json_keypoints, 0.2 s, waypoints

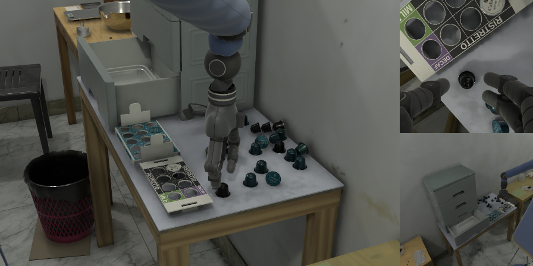R 704 -403 45, 0 0 -100, 67 74 0, 50, tips 0 -37 177, 15 35 178, -15 36 179. Base. Camera 224 -1342 695, 37 81 -46, 91 -42 0
{"arm": {"points": [704.3, -403.2, 164.8, 680.5, -428.8, 44.8, 727.6, -377.0, 44.9], "thumb": [0.0, -36.8, 176.9], "index": [15.2, 35.3, 178.2], "middle": [-15.2, 36.0, 178.6]}, "base": [0.0, 0.0, 0.000]}

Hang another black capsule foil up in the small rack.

{"arm": {"points": [703.0, -402.3, 161.5, 679.3, -428.0, 41.5, 726.2, -376.2, 41.5], "thumb": [0.0, -36.9, 176.8], "index": [15.2, 35.0, 178.3], "middle": [-15.2, 36.1, 178.5]}}
